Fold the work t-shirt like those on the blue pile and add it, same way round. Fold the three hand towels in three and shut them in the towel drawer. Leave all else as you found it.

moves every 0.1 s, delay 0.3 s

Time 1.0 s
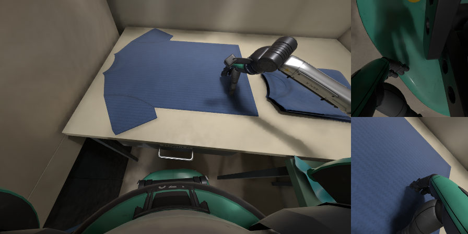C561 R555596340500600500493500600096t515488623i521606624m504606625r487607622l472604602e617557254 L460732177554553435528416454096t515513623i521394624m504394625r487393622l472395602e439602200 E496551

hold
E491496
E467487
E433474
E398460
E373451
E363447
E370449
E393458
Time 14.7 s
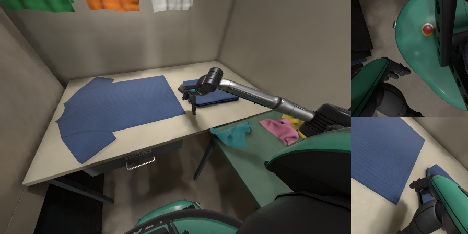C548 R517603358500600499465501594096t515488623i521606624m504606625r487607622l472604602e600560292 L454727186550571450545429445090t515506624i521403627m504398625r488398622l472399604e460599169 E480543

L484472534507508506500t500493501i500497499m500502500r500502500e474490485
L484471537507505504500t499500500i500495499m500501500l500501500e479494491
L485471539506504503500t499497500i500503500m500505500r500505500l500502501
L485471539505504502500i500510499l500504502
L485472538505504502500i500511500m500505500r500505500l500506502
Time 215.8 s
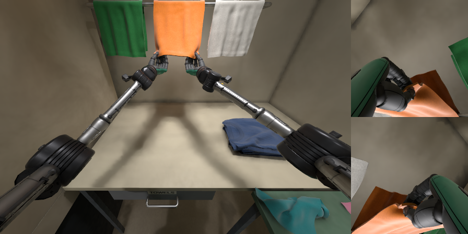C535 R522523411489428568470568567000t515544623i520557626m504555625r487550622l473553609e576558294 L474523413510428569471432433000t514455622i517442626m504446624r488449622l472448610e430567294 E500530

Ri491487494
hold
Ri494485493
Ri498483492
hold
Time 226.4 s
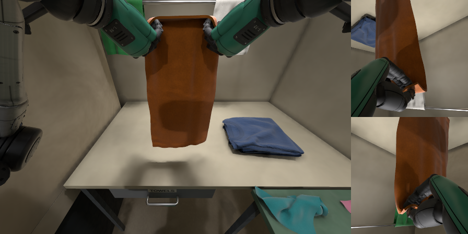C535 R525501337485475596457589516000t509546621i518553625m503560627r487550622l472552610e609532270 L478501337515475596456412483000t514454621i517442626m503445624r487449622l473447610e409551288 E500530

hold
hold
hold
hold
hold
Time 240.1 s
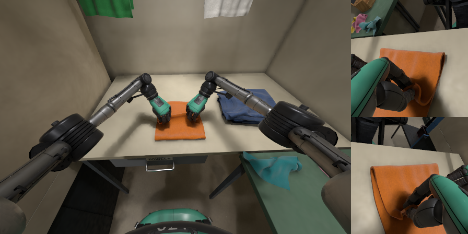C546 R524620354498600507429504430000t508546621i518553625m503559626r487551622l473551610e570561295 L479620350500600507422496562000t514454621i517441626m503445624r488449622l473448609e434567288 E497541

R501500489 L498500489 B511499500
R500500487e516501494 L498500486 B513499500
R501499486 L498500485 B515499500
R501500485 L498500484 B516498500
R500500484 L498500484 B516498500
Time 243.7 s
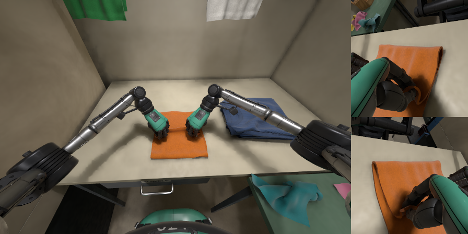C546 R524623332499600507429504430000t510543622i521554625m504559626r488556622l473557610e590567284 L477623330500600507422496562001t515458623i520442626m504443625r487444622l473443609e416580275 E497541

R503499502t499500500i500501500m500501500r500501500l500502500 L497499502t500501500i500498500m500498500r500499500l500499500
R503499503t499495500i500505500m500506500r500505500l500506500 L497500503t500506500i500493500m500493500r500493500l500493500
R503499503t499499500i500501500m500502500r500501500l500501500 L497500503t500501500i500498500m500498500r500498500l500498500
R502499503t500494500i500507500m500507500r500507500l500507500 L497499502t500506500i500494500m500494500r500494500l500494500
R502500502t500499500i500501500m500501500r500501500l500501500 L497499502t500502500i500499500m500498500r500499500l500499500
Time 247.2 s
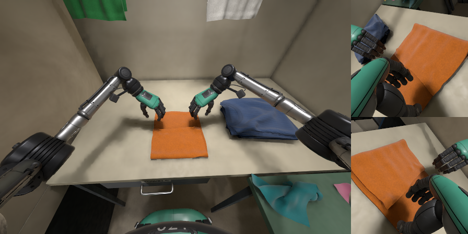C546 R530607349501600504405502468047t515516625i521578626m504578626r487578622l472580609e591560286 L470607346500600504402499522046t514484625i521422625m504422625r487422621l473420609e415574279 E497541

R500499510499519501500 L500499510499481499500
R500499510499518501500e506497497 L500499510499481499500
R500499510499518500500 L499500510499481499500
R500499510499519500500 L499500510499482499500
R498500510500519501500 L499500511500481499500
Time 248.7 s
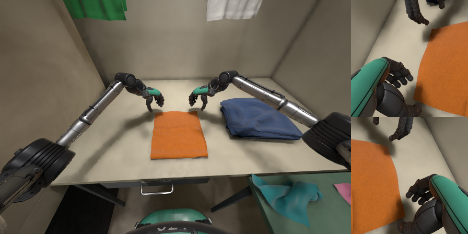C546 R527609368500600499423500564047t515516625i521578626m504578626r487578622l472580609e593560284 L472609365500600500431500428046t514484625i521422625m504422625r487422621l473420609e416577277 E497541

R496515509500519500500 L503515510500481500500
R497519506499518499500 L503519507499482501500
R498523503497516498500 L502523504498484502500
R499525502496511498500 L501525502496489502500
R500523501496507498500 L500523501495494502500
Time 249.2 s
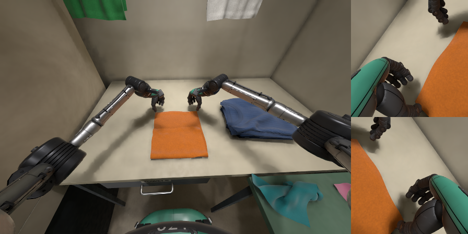C546 R524615375500600500449500586047t515516625i521578626m504578626r487578622l472580609e589562287 L474615373501600500459500409046t514484625i521422625m504422625r487422621l473420609e422579278 E497541

R500515500 L500514500
R500505500499501499500
R500502499 L500501499500500500500
hold
hold
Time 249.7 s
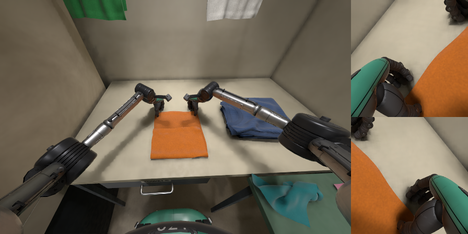C547 R523626376502600494466506594046t515516625i521577625m504578625r487578622l472580609e583565289 L474626374498600493476493403046t514484625i521422625m504422625r487422621l473420609e428580279 E497541

R501502498499499500500t500503500i500497500m500497500r500497500l500498500 L499501500t501498500i500503500m500502500r500503500l500503500
R501502497t500508499m500498500r500494500l500494500 L499501498499500500500t501493499i500502500m500501500r500506500l500506500
R501502496498500499500t501517497i500492499m500496499r500494500 L499501497t501483497i500507499m500503499
R502502496498500499500t502520495i500489498m500495498r500496500l500496500 L499501497498500501500t501480496i500510499m500504499r500504500
R502502496t502525492i500485497m500492498r500497500l500497500 L499501497t502476493i499514498m500508499r500503500l500502500
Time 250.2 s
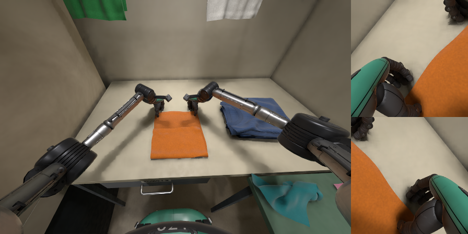C546 R523626376502600494466506594045t515517625i521577625m504577625r487577622l472579609e582565289 L474626374498600494476493403045t515483625i521423625m504423625r487423622l473421609e428580279 E497541

R502501497498500499500t502523491i500485496m501491498r500496500l500496500 L500500497t502477492i499515497m500509499r500504500l500504500
R501500497498500499500i500489497m501492499r500495500l500495500 L500500497498500500500t502482493i500512496m500509498r500505500l500506500
R500499497498499499500t501510497i499492498m500494499r500495500l500495500 L499499497i500510497m500508499r500506500l500507500
R501499497498499500500t501510497i499491498m500496500r500496500l500496500 L499499497498500500500t501489495i500511497m500506499r500505500l500506500
R501499497498500500500t501511496i499489498m500496500r500496500l500496500 L499499497498500501500t501489495m500505499r500504500l500504500
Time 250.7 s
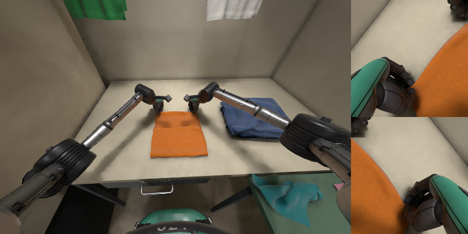C547 R524627374503600491466510594003t517546617i521562623m504566623r487569622l472571609e583565288 L474627372498600491476491403004t517454618i520438623m504433624r487431621l473428609e427581279 E497541

R501500497497501499500t501512495i500487497m500495500r500496500l500496500 L499499497497500501500t501487495i499513497r500504500l500503500
R501500497497500498500i500486496r500496500l500496500 L500500497497500501500i499514496m501504499r500504500l500503500
R501501497496500498500t502514493i500485495m500495499r500496500l500496500 L499500497496500501500t501486494m501504500l500503500
R501501498496500499500t502515493i499485495m500495499r500496500l500496500 L499501498496500501500t502485493i500516495m500505500r500503500l500503500
L499501499m500505499
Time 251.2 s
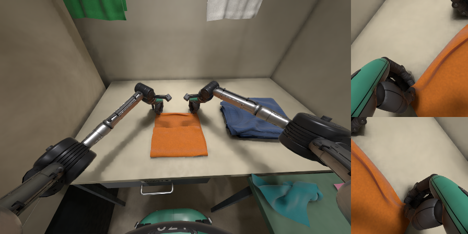C546 R525626372505599487466514593000t517547619i521562624m504560623r487562622l473564609e583565289 L473626370497599487476487404000t517453619i521437624m504440622r487438622l473436609e427580279 E497541

R501501499i499484495 Lt501484492i499517494m500505498r500502500l500502500
Rt502514493m500496498r500498500l500499500 L500501499t501485493i499516494r500502500l500502500
Rt502515493m500495498l500498500 Li499517494l500502500
Rt502517492i498483494 Lt501483492m500505498
Rm501495498r500499500 Lt501483491i499518494r500501500
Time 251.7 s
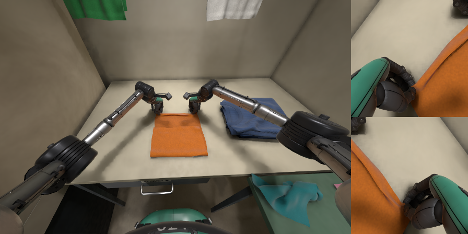C546 R525626372506598484466517592000t517548619i522561625m504559624r487558622l473560609e582564290 L473626369496599483476483404000t517453620i521438625m504442624r487442622l473440609e428579280 E497541

Rt502518491m501494498r500499500l500499500 Ll500501500
Ri499482494 Lt501482491m500506498r500501500
Rr500499500l500499500 Li498519493
Rt502519490i499481493r500499500l500499500 Lr500501500l500501500
Rm500493498r500498500l500499500 Lt501481490m501506498r500501500
Rl500499500 Li499520493r500501500l500501500
Rt502520490m500493497
Ri498481493l500499500 Lr500501500
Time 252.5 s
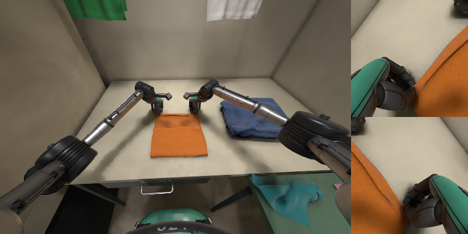C546 R525626372505599484466517592000t517548620i522561626m504557624r487555622l473557609e582564290 L473626369496599483476483404000t517453620i521438626m504443624r487445622l473443609e428579280 E497541

Lt501480489m500506497l500501500
Rt502520489i499480492r500499500l500499500 Lr500501500
R501502500t502521489i499480492m500493497 L500501500
R501497499 L500496498e496497500
R501490498501500500500 L500489496501500500500i498520492
R501480495503500500500l500499500 L500480493502500500500
R501474491504500501500i499480492 L501476489503500499500
R501473487504500502500e520490493 L500474485505500499500
R501475484505500502500 L500475482505500499500
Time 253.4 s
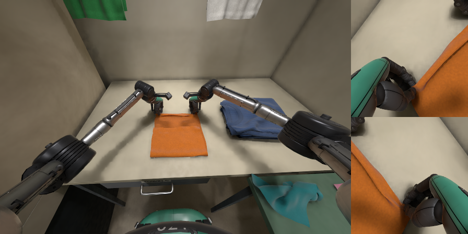C546 R525624371506599484466517592000t516548621i521560626m503556625r487553622l473555609e583564289 L473624369496599484476483404000t518453621i522438626m504443624r487446622l473444609e427579280 E497541

R501477481505500502500 L500477480505500498500
R501479478505500502500 L500479479505500498500
R502483475505500502500 L501483476505500499500
R502486473505500502500 L501486474505500499500
R502492472505500502500 L501492472505500498500
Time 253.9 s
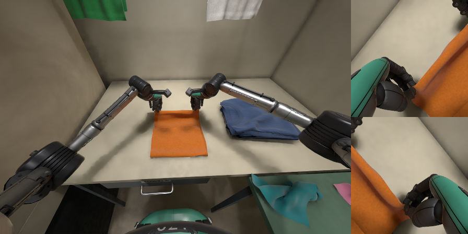C546 R525612365503600493466508594000t516548621i521561626m503556625r487553622l473554609e593560285 L474612361498600492476492403000t517453620i521438626m504443624r487446622l473444609e419581276 E497541

R502497471505500502500 L500497471506500498500
R501501470505499502500 L501501470506501498500
R502502469506499502500 L501502469506501499500e482506478
R502503469506500502500 L501502469505500499500
R502504469505500502500 L501503470505500499500
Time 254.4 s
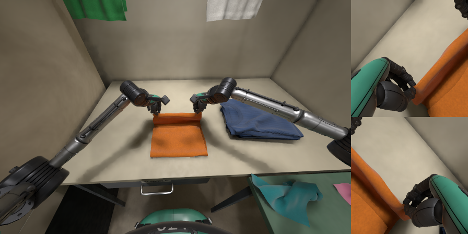C546 R526606351499600502466497594000t516548621i521561626m503556625r487553622l473554609e604559276 L474606348501600503476503403000t517453620i521438626m504443624r487446622l473444609e410585267 E497541

R501505470504500502500 L501504470504500498500t502480490
R501507471503500501500e513496483 L502506470503500499500
R501510473 L501510472502500499500
R501514475 L501515475
R501518476500500500500 L501519477m501507497
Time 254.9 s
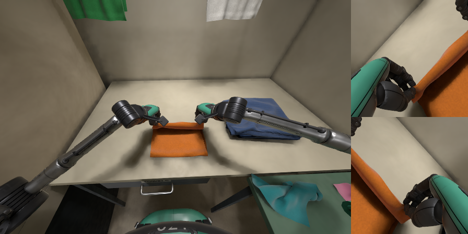C546 R527608336495599513466487593000t516549621i521561626m503556625r487553622l473554609e613559265 L475607333503599513476513404000t517452620i521438626m504443624r487446622l473444609e402589255 E497541

R502520479 L502520479l499501500
R501517484 L501517484
R500513489 L500513489m500507497
R500507494 L500507494i499521492
hold
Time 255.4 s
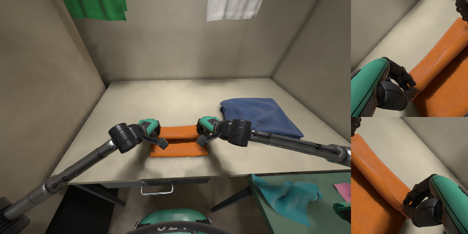C546 R527615323495599515466485593000t516548621i521560626m503556625r487553622l473554609e616559258 L476615320504599515476516404000t517452621i521437626m505443624r487446622l473444609e398591244 E497541

hold
Lt501480489r500501500
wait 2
R500500501
L499500501
hold
R501500500
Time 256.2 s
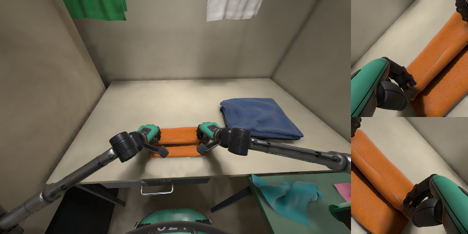C546 R527618320495599514466485593000t516548621i521560626m503556625r487553622l473554609e617560257 L476618317504599515476515404000t518452621i523438626m504443624r487447622l472445609e397591242 E497541

hold
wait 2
R500503499496500499500 L500503499496500501500
R500505498493500498500 L501505498493500502500
R500504498494500498500t502513494i499484494m501495498r500501500l499501500 L500504498494500502500t500487494i498517494m500505498r500499500l500499500
R501501497t500498500i500492497m501499499r500505500l499505500 L499501497t498502501i498508498m500500499r500495500l500495500
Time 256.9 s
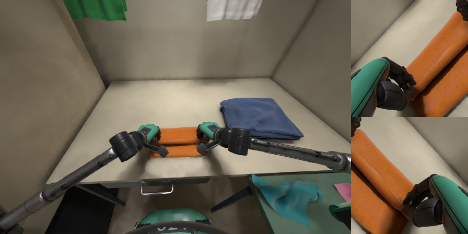C546 R528619320495599514466485593000t516548621i521560626m503556625r487553622l473554609e617560257 L476619318504599515476515404000t518452621i523438626m504443624r487447622l472445609e397591242 E497541

R501500496t499486503i500499499m501504500r500508500l500506500 L499500496t497513503i498502499m500497501r500492500l500493500
R501500496t499486503i500498499m500503500r500506500l500506500 L499500495t497514504r500494500
R501500496t499483503i500504500m500507501r500507500l500507500 L499500496t498517503i499498499m500494501r500493500l500494500
R501500497t500492502i500503501m500503501r500503500l500505500 L499500497t499507501i500498500m500498500r500498500l500497500
R501500497t500493500i500507500m500506500r500506500l500507500 L499500497t500506500i500494500m500494500r500494500l500494500
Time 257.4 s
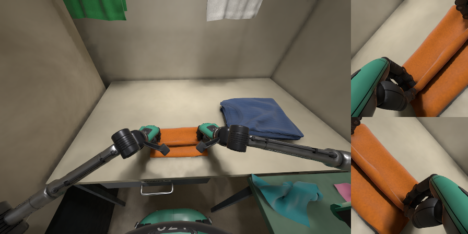C546 R528620319497600507466492594000t516544622i521559625m504557625r487557622l472558609e616560258 L476620316502600508476508403001t517457622i521439626m504442624r487443621l472441609e398592243 E497541

R501500497t500499500i500502500m500502500r500502500l500503500 L499500496t500500499i501498500m500499500r500498500l500498500
R501500496t500495500i500506500m500506500r500506500l500506500 L499500496t500505500i500494500m500494500r500493500l500494500
R501500496t500499500i500502500m500502500r500502500l500502500 L499500496t500501500i500498500m500498500r500498500l500498500
R501500496t500494500i500507500m500506500r500507500l500506500 L499500497t500507500i500493500m500493500r500494500l500493500
R501500496t500499500i500501500m500501500r500501500l500501500 L499500497t500502500i500498500m500498500r500499500l500498500
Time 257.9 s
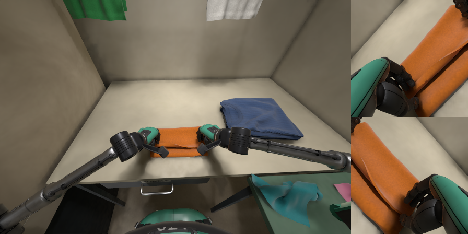C546 R528620317497600507466492594022t515528624i521565625m504565625r487565622l473568609e617560257 L475620314502600508476508403021t515471625i521436625m504435625r487435621l472433609e397591242 E497541

R502500496t500494500i500506500m500506500r500506500l500506500 L499500496t500507500i500494500m500494500r500494500l500494500
R502500497t500495500i500505500m500505500r500505500l500505500 L499500496i500495500m500495500r500495500l500495500
R501500498t500495500
Rm500502500
hold
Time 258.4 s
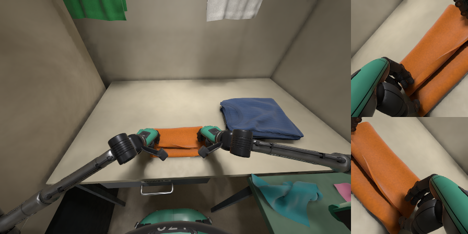C546 R529620315497600507466492594032t515523625i521570626m504570625r487571622l473573609e618559256 L475620312502600508476508403032t514477625i521430625m504429625r487429622l472427609e396591240 E497541

hold
L502500503498499500500
R500499500 L504499505495499501500
R500498500 L505499507491498502500e513502520
R501497500 L506499507489497503500
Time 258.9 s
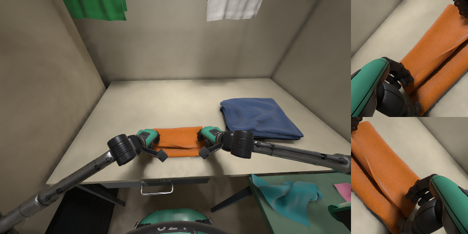C546 R529621315497600507466492594041t515519625i521575626m504575625r487576622l473577609e618559255 L474620312502600508476508403041t514481625i521425625m504425625r487425622l472422609e396591240 E497541

R502495500 L505500504489497503500
R502493500 L503501499491498502500
R502492500 L501502492495499501500
R501492500 L500502488
R501493500 L500502485
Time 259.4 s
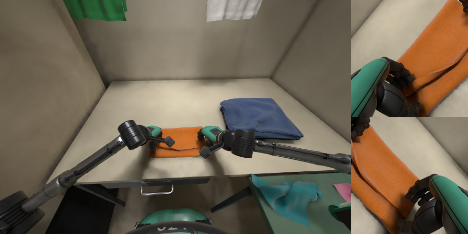C546 R530619315497600507466492594041t515519625i521575626m504575625r487576622l473577609e618558255 L477621314498600491480491402041t514481625i521425625m504425625r487425622l472422609e403593249 E497541

R501494500 L501501485
R502495500 L501501485
R502495500 L501500485
R502495500 L501499485
R501495500 L501497485
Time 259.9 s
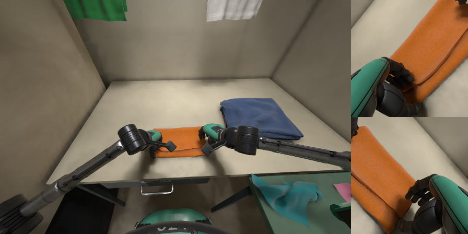C546 R531616315497600507466492594041t515519625i521575626m504575625r487576622l473577609e619557254 L477622308498599489480489403041t514481625i521425625m504425625r487425622l472422609e403593247 E497541

R501494500 L500494487
R501494500 L499491489
R501495500 L499488493
R501496500 L499487495
R502496500 L498486498
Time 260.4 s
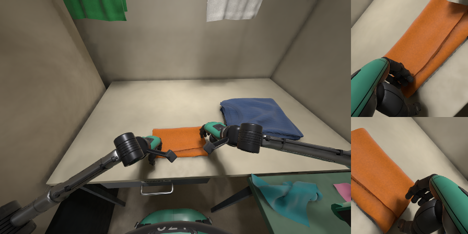C546 R532613315497600507466492594041t515519625i521575626m504575625r487576622l473577609e620555254 L477620300498599489480489403041t514481625i521425625m504425625r487425622l472422609e401594244 E497541

R502496500 L498485500
R501496500 L497485501
R500496500 L497486502
R500497500 L497489503
L498492502
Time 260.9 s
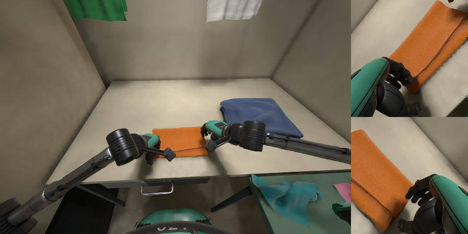C546 R532611315497600507466492594041t515519625i521575626m504575625r487576622l473577609e620554253 L477613299498599489480489403041t514481625i521425625m504425625r487425622l472422609e401593245 E497541

L499495502
hold
hold
hold
Le504505498
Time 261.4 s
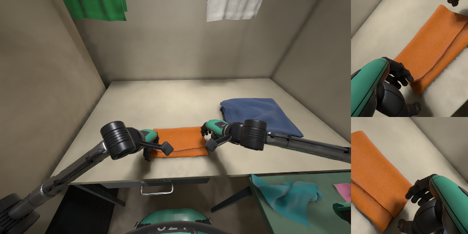C546 R532610315497600507466492594041t515519625i521575626m504575625r487576622l473577609e620554253 L476609300498599489480488403041t514481625i521425625m504425625r487425622l472422609e401592247 E497541

Le515516490
Le525524482
Le531526478
Le534524478
Le537522478
Le535517480
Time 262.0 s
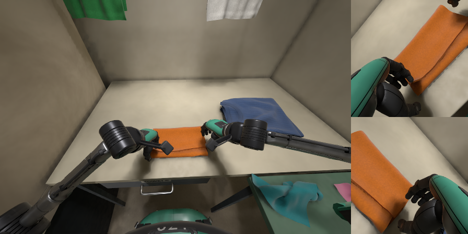C546 R532610315497600507466492594041t515519625i521575626m504575625r487576622l473577609e620553253 L476608300498599488480488403041t514481625i521425625m504425625r487425622l472422609e407597244 E497541

R500499500
hold
hold
R502496502500497500500t500499500i500501500m500501500r500501500l500501500 L499500506501499500500t501501500r500499500
R504492505501494500500t500498500i500502500m500502500r500502500l500502500 L500501512502498500500t501502500i500498500m500498500r500498500l500498500
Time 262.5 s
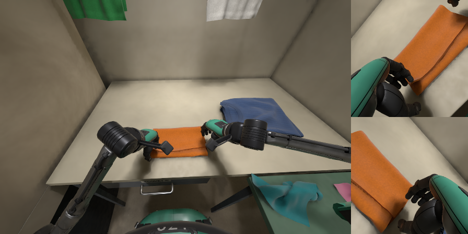C546 R532610315497600507466492594041t515519625i521575626m504575625r487576622l473577609e620553253 L476609300498599488480488403041t514481625i521425625m504425625r487425622l472422609e422607234 E497541

R507487508501491500500t500497500i500503500m500503500r500503500l500504500 L501502519503496500500t500504500i500497500m500497500r500496500l500497500
R509484510500488500500i500502500m500502500r500502500l500502500 L503503524503496499500t500502500i500498500m500498500r500498500l500498500
R510481512500486501500t500496500i500503500m500503500r500503500l500503500 L504505526504495499500t500504500i500497500m500497500r500497500l500497500
R509480513501484501500t500498500i500502500m500502500r500502500l500501500 L505506526505495499500t500502500l500498500
R509481513501484501500t501496500i500504500m500504500r500504500l500504500 L506507523505494500500t500504500i500496500m500496500r500496500l500496500
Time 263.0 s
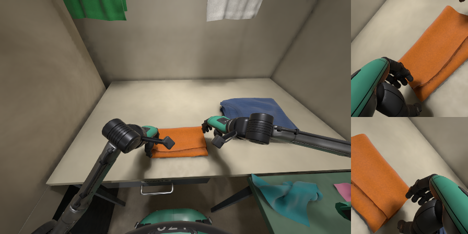C546 R534606317497600508457491590046t515517625i521577626m504577625r487578622l473580609e621551251 L476609306498600491484491402046t515483625i521423625m504423625r487422622l473420609e423607236 E497541

R508482513501483500500t501498500i500502500m500502500r500502500l500502500 L508507521504494500500t500502500i500498500m500498500r500498500l500498500
R508483512500483500500t500496500i500504500m500503500r500504500l500504500 L511508518503494499500t500504500i500496500m500496500r500496500l500497500
R507484511500483500500t500498500i500502500r500502500l500502500 L514508517502494499500t500502500i500498500m500498500r500498500
R506485511500483500500t500497500i500503500m500503500r500503500l500502500 L515510515502494500500t500503500i500497500m500497500r500497500l500497500e510499510
R505486511500483500500 L514512512502494500500e503497511
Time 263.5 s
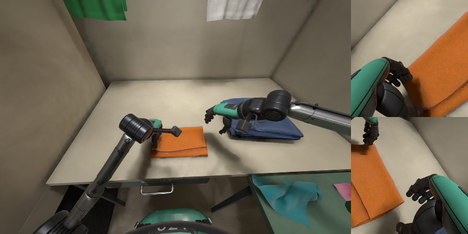C546 R539597324494600508433490574054t515512625i521581626m504581625r487582622l473584609e623545248 L479613318499600498493498400053t515487625i521419625m504419625r487418622l473416609e427607241 E497541

R503486512500483500500 L510515508502494500500l500499500e500498505
R500486512500484500500 L507517504502495500500
R499488510500487500500e494501515 L504516501
R500492507500491500500 L502514500
R500496504500495500500 L501508499
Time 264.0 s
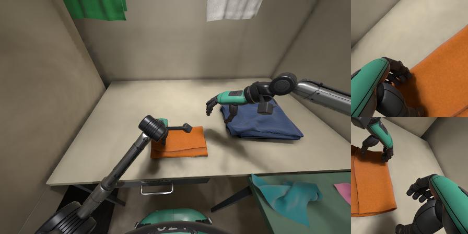C546 R541589330492600505414490551060t515509625i521584626m504584625r487585622l473587609e622545252 L485619324500600501504501400060t515490625i521416625m504416625r487415622l472413609e431606245 E497541

L500503499
R500499500
hold
hold
hold
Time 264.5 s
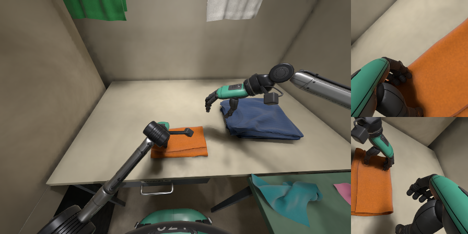C546 R541587332491599504409490540060t515509625i521584626m504584625r487585622l473587609e620546257 L486624325500600502505502400060t515490625i521416625m504415625r487415622l472413609e431607243 E497541

L500502500
L499503500
L496502499t501501499
L492501498
L485501497
L479501496
L473501494
L469501493t499501501
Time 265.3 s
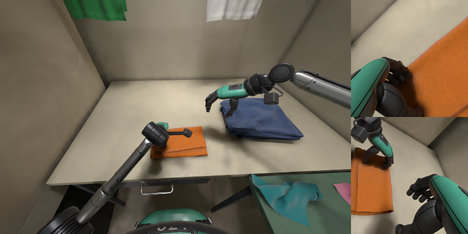C546 R541587332491599504409490540060t515509625i521584626m504584625r487585622l473587609e620546257 L485624324500600502505502400060t516491624i521416625m504415625r487415622l472413609e430607242 E497541

L467501493
L466501493t498501501
L466501493
L467501493m500500499
L467501493e474490484
